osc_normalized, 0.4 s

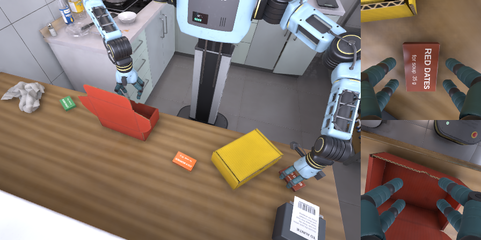R 418 -242 136, 0 0 -100, -34 94 0, 49, tips 18 -33 131, 19 32 131, -19 33 131, -19 -33 131. L 493 488 29, -1 0 -100, -70 71 0, 69, tips 18 42 131, 19 -43 131, -19 -43 131, -19 43 131. Base. Camera 911 174 730, -58 -21 -79, -36 93 1

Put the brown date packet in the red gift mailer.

[0.000, 0.000, 0.000, 0.000, 0.000, 0.000, 0.11, 0.000, 0.000, 0.000, 0.000, 0.000, 0.000, 0.000, 0.000, 0.000, 0.000, 0.000, 0.000, 0.000, -0.001, -0.010, 0.000, 0.000, 0.000, -0.23, 0.000, 0.000, 0.000, 0.000, 0.000, 0.000, 0.000, 0.000, 0.000, 0.000, 0.000, 0.000, 0.000, 0.000, 0.000]
